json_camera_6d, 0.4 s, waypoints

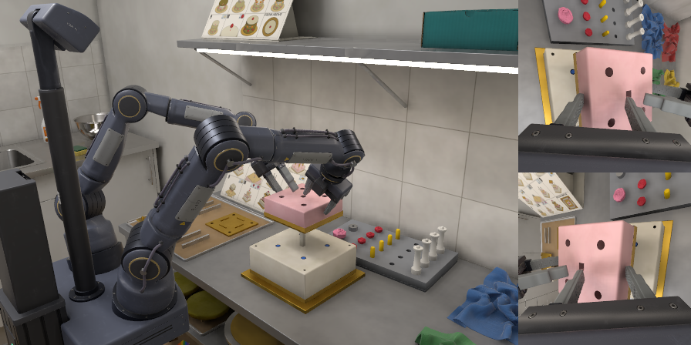R 156 74 1246, -19 58 79, 68 66 -32, 65. L 79 50 1328, 56 83 1, 44 -28 -85, 65. Base. Camera 749, -3 -94 -33
{"right": {"position": [0.156, 0.074, 1.246], "rotation": [0.708, -0.481, 0.517, 0.680, 0.660, -0.318], "gripper": 0.065}, "left": {"position": [0.079, 0.050, 1.328], "rotation": [0.707, -0.480, 0.520, 0.436, -0.283, -0.854], "gripper": 0.065}, "base": [0.000, 0.000, 0.000]}

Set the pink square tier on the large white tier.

{"right": {"position": [0.152, 0.092, 1.257], "rotation": [0.707, -0.481, 0.518, 0.676, 0.675, -0.296], "gripper": 0.064}, "left": {"position": [0.081, 0.068, 1.330], "rotation": [0.705, -0.479, 0.523, 0.432, -0.294, -0.853], "gripper": 0.064}, "base": [0.000, 0.000, 0.000]}
